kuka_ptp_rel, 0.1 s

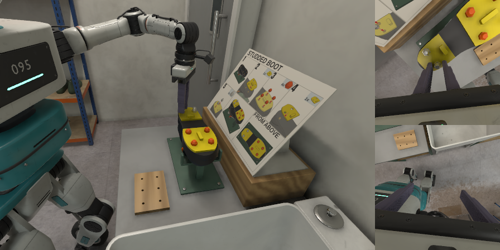R joints -17 129 76 110 -31 114 -114, 236 -229 446, 0 0 -100, 0 -100 0, 128. L joints 110 52 -104 98 102 -90 -145, 474 278 182, 0 0 -100, -16 -99 0, 27. Torso joints 325. Base. Camera 549 -387 536, -7 84 -54, 99 12 6

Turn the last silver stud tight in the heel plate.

L: PTP_REL {A1 0.04, A2 -0.02, A3 -0.02, A4 -0.02, A5 -0.02, A6 -0.03, A7 10.39}
